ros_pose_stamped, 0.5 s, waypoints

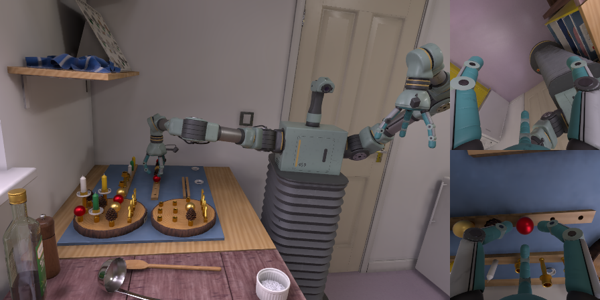R 36 -718 85, 0 0 -100, 92 -39 0, 49, tips 0 -33 147, 28 16 147, -28 16 147. L 421 165 418, 0 0 -100, 0 -100 0, 142, tips 0 82 147, 71 -41 147, -71 -41 147. Base. Camera 1285 -412 568, -96 1 -27, -1 100 8
right_pose: {position: {x: 0.0357, y: -0.7182, z: 0.0851}, orientation: {x: -0.833, y: -0.553, z: 0.000, w: 0.003}}
right_gripper: {position: 0.0495}
right_thumb: {thumb_x: 0.0000, thumb_y: -0.0327, thumb_z: 0.1466}
right_index: {index_x: 0.0284, index_y: 0.0163, index_z: 0.1468}
right_middle: {middle_x: -0.0285, middle_y: 0.0163, middle_z: 0.1466}
left_pose: {position: {x: 0.4206, y: 0.1652, z: 0.4176}, orientation: {x: -1.000, y: 0.000, z: 0.001, w: 0.000}}
left_gripper: {position: 0.1421}
left_thumb: {thumb_x: 0.0000, thumb_y: 0.0820, thumb_z: 0.1466}
left_index: {index_x: 0.0711, index_y: -0.0411, index_z: 0.1465}
left_middle: {middle_x: -0.0711, middle_y: -0.0410, middle_z: 0.1465}
base: {forward: 0.0000, left: 0.0000, turn_left: 0.000}

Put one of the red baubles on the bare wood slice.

right_pose: {position: {x: 0.0357, y: -0.7182, z: 0.0551}, orientation: {x: -0.833, y: -0.553, z: 0.000, w: -0.001}}
right_gripper: {position: 0.0496}
right_thumb: {thumb_x: 0.0000, thumb_y: -0.0326, thumb_z: 0.1465}
right_index: {index_x: 0.0285, index_y: 0.0163, index_z: 0.1467}
right_middle: {middle_x: -0.0286, middle_y: 0.0162, middle_z: 0.1466}
left_pose: {position: {x: 0.4206, y: 0.1655, z: 0.4176}, orientation: {x: -1.000, y: 0.000, z: 0.001, w: 0.000}}
base: {forward: -0.0001, left: -0.0001, turn_left: 0.001}
